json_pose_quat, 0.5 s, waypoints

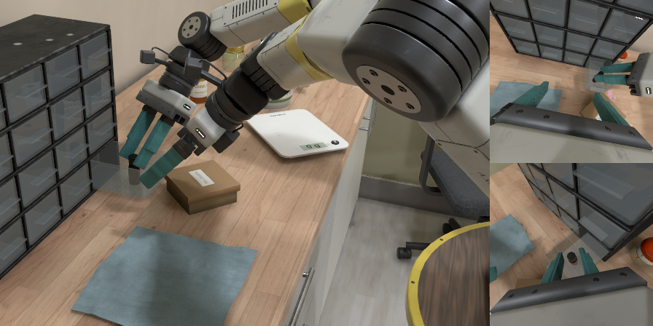R 820 -67 69, 30 55 -78, 88 -48 0, 36. L 707 32 130, 67 -1 -75, -1 -100 0, 104. Camera 322 807 602, 27 -84 -48, -94 -33 4
{"right": {"position": [0.820, -0.067, 0.069], "rotation": [0.169, -0.810, -0.483, -0.288], "gripper": 0.036}, "left": {"position": [0.707, 0.032, 0.130], "rotation": [0.003, 0.934, -0.005, 0.357], "gripper": 0.104}}

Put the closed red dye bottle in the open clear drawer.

{"right": {"position": [0.819, -0.069, 0.077], "rotation": [0.168, -0.809, -0.483, -0.289]}, "left": {"position": [0.706, 0.032, 0.130]}}
